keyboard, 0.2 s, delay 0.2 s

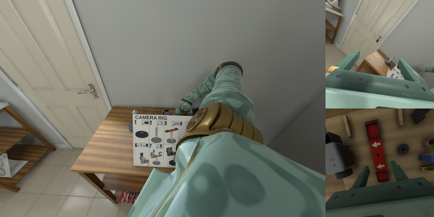R 146 586 602, -1 97 25, 100 1 -1, 61. L -415 303 -154, -27 7 96, 86 -43 28, 110. Base. Head -63 38. Camera 647, 0 62 79, 100 0 0

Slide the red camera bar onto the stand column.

R> f14 w3
